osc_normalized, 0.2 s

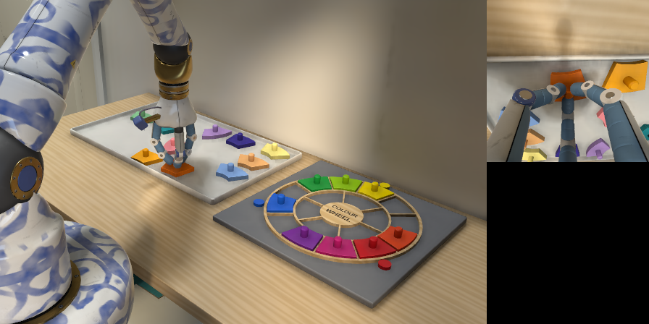R 532 239 33, 3 4 -100, 49 87 4, 9, tips 0 -11 146, 11 6 145, -11 7 145. Base. Camera -144 -557 543, 67 60 -44, 67 -74 3

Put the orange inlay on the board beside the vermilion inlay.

[0.002, -0.005, 0.047, 0.000, 0.000, 0.000, 1.00, 0.000, 0.000, 0.000, 0.003, 0.003, 0.006, 0.000, 0.000, 0.000, 0.000, 0.000, 0.000]
